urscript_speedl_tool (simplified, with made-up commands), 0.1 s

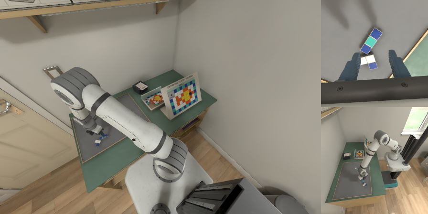R -450 745 342, 1 100 -1, 94 -1 -35, 51. Base. Head -36 51. Camera 827, 0 78 63, 100 0 0

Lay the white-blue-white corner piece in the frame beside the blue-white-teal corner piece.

speedl(in_tool([-0.119, -0.063, 0.073, 0.00, 0.01, -0.30]), a=5)
rq_move(137)
set_base([0.000, 0.000, 0.00])
set_head([0.00, 0.00])
